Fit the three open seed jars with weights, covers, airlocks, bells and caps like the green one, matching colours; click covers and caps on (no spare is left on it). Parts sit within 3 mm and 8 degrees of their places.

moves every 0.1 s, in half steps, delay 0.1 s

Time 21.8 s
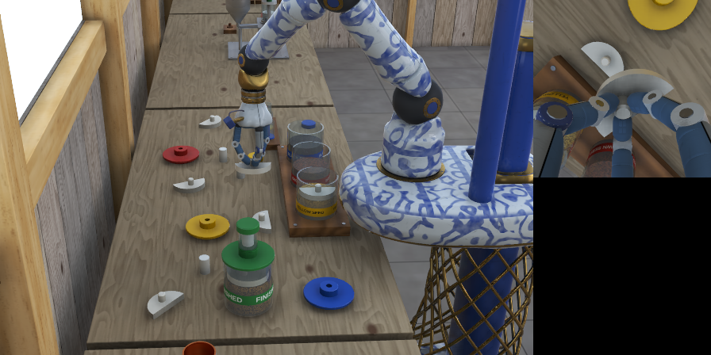C528 R498697655500599486463513592009t500488646i511507647m489507646e539582618

R600480585496494499500
R600484585496494499500
R596488583495496497500
R586496573495496497500e500498543
R571504564
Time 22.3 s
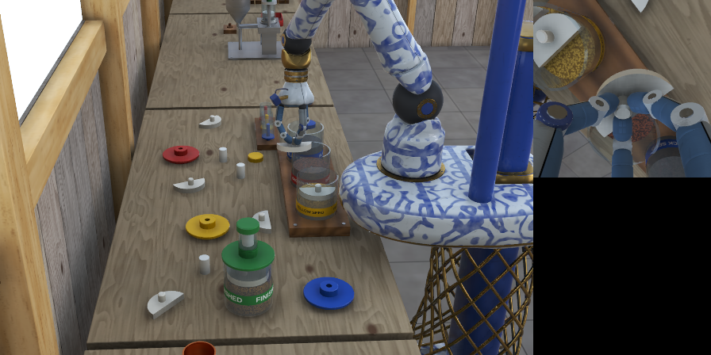C528 R522694674500598481459518590009t500488646i511507647m489507646e546577630

R550512545498498499500
R530516527
R514512512
hold
hold
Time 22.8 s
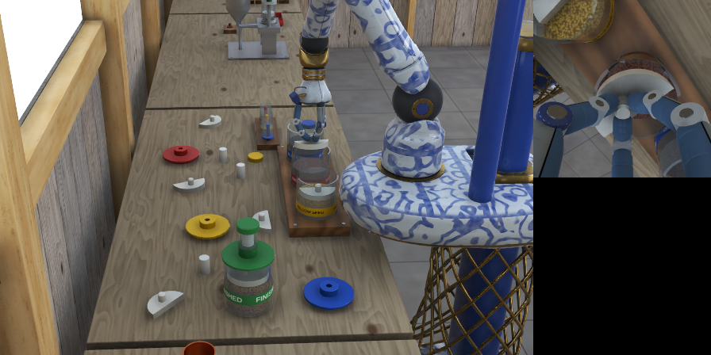C528 R531697682501598479458519589009t500488646i511507647m489507646e543578638

hold
hold
hold
R500504500498508499500
R500510500497514501500
R500518500
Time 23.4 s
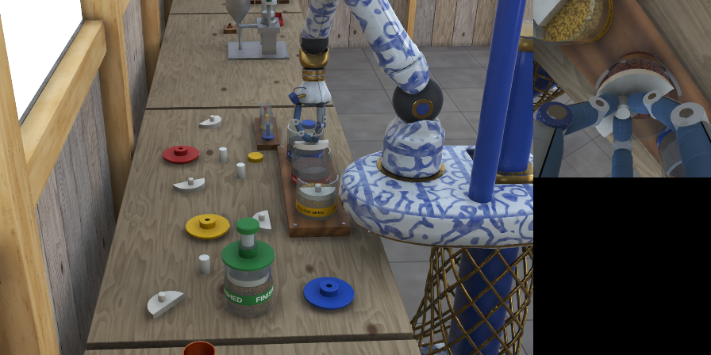C528 R531698682500598478463520591009t500488646i511507647m489507646e542579639

R500524500
R501530498
R500530500500502500500
R501528498
R501526498
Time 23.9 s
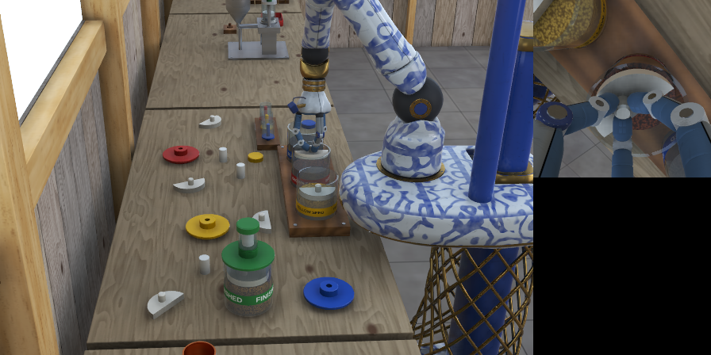C528 R531705682499598478464520591009t500488646i511507647m489507646e538582641

R500520500
R500518500
R502516501
R500512500
R500508500
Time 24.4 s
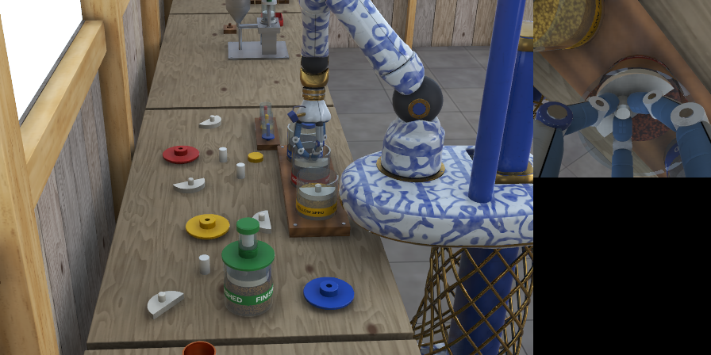C528 R531710682499598478465520591009t500488646i511507647m489507646e534585644

R500506500
hold
hold
hold
R500502500497500501500t500511494i485491491m513492491
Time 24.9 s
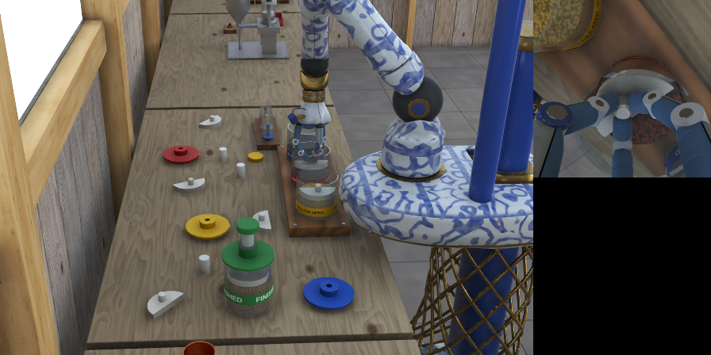C528 R531712681499598478464520591009t500488646i511507647m489507646e534586645

R500504500496500499500t500504498i495497497m505497497
R501502498493500500500t500499500i501500500m499500500
R501502498488500499500i501501500m499501501
R501502498487500498500t500499499i501501500m498501500
R501500498488500499500t500500499m499501500
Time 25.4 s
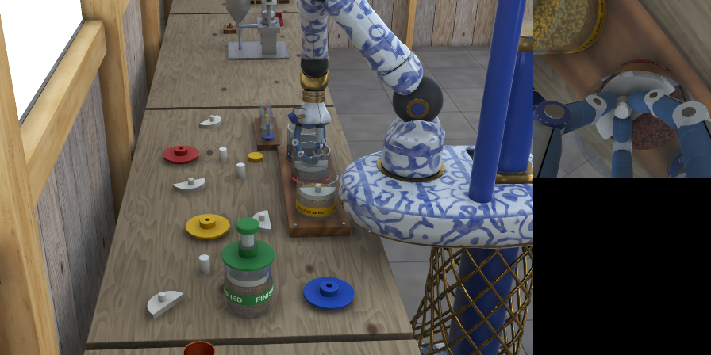C528 R531712681499596471465527589014t500485647i514508647m488507646e532589649

R499498497493500500500
hold
R500500500
hold
Rt500498500i502501500m498501500
Rt500497500
R499498502t500498500
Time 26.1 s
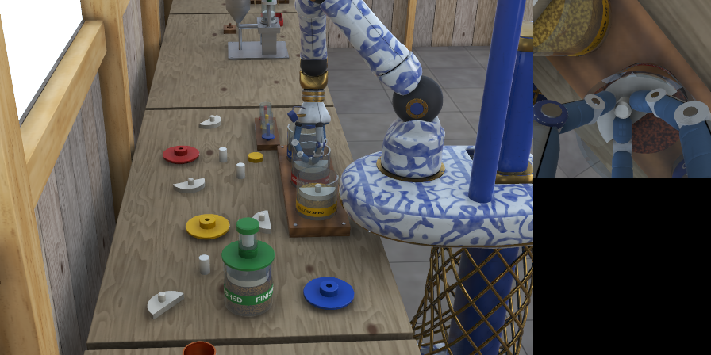C528 R531712681499595468465530589018t500484646i515509647m486509646e531589650

R499496502t500498500
hold
R500492500
R502488501
R500480500e505492489
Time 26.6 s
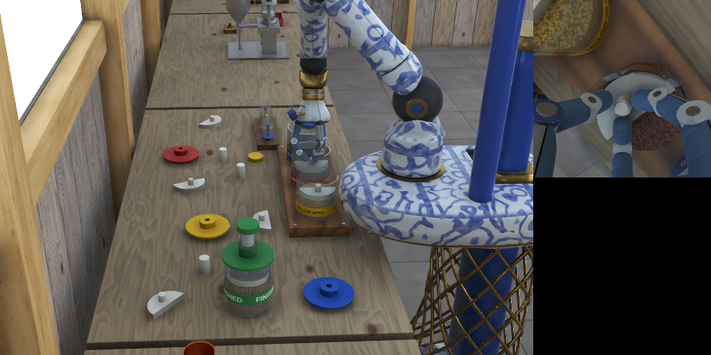C528 R531711681499595468464530588020t500482646i516509647m485509646e532589650

R500474500e507490486
R500472500
R500472500
R500482500
hold
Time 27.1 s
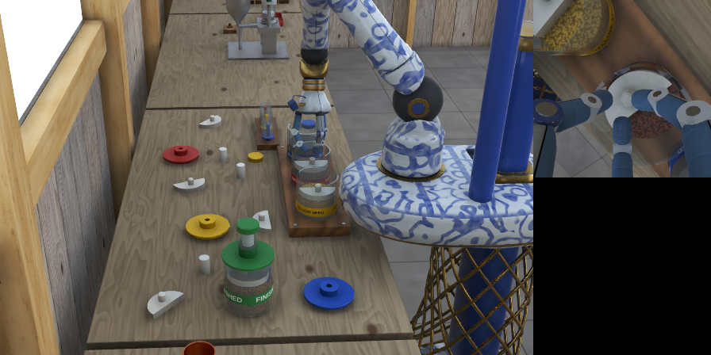C528 R531704681499595468465530589020t500482646i516509647m485509646e535585646

hold
R499490502t500497500i503501499m497501500
R494478501t500494500i505503499m495503500
R478470500503502499500i505503500
R456470502506504499500
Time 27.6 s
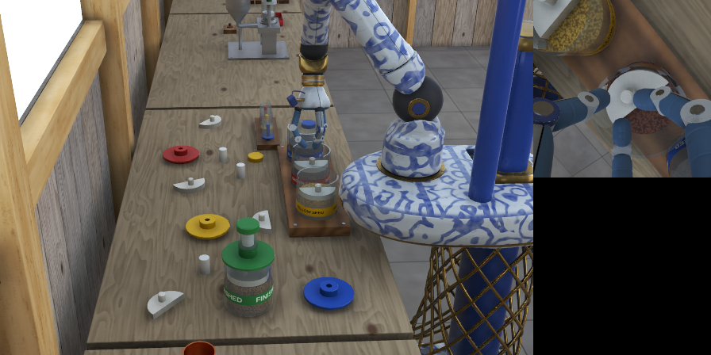C528 R530701681499595468465530589027t500478646i518511646m482511646e537584645

R425482505508506498500
R399500508511510498500i501500500
R380516507514512497500
R374526505514512497500e438554471
R373534507516514498500
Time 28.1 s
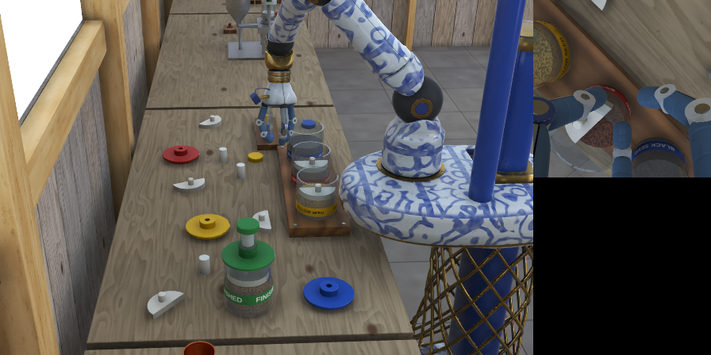C528 R502701684501598478474521594032t500476646i521512646m480512646e527591637

R373540507516514498500
R373544507514514500500
R376548507515512503500
R379552509515512503500e448586495
R385554508515512503500e451594499
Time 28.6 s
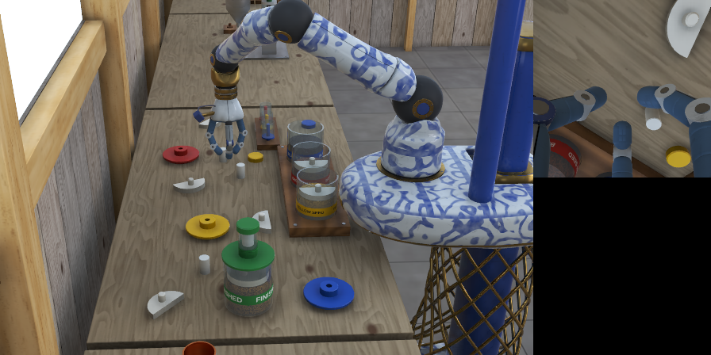C528 R472711686501600490485510598032t500476646i521512646m480512646e514607634

R399554508512512503500
R420548505511510502500
R446540505508506503500
R469532503
R486518503
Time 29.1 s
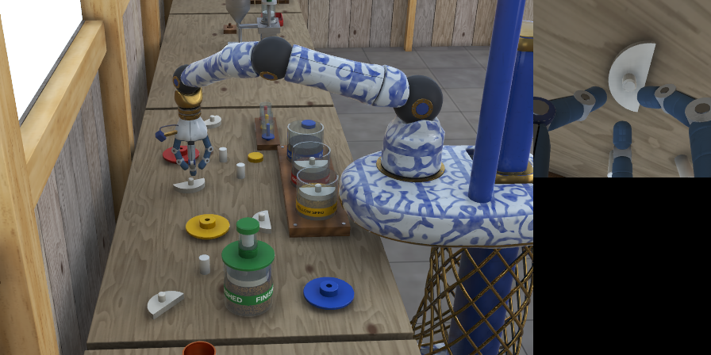C528 R450723688501600499493501600032t500476646i521512646m480512646e505629636

R496506502
hold
R500500500
R500502500
R499512502502502501500
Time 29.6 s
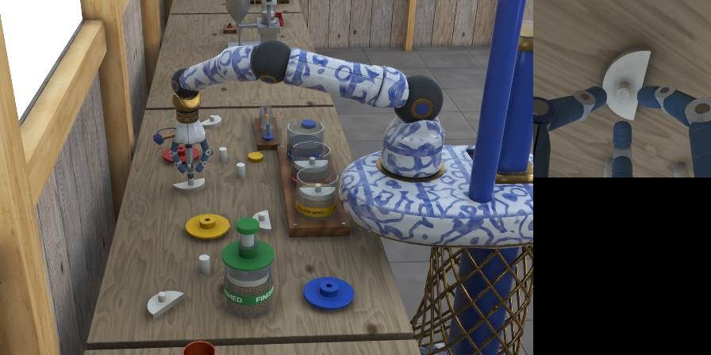C528 R449725688500600499493501600032t500476646i521512646m480512646e504631637

R499524504502504501500
R499532502
R499532502
R500520500
hold
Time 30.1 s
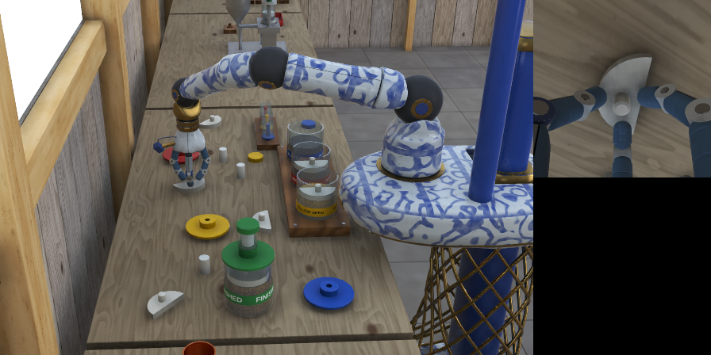C528 R449732689500600500495500600032t500476646i521512646m480512646e503635638

hold
hold
Rt500505500i496498500m503498500
R499502502
Ri496498500m503498500
Rt500505500i496498500m504498500
